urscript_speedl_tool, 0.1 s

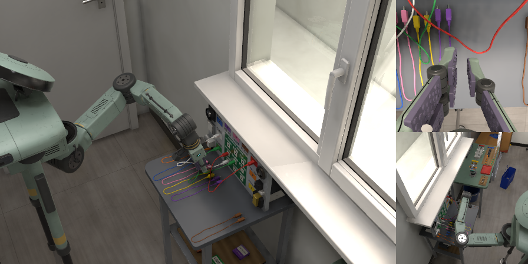R -2 1432 1362, 26 96 12, 44 0 -90, 12. Base. Camera 2361, -1 68 74, 100 1 0

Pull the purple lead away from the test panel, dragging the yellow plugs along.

speedl(in_tool([-0.160, -0.126, 0.096, -0.02, -0.53, 0.04]), a=5)
rq_move(229)
set_base([0.000, 0.000, 0.00])
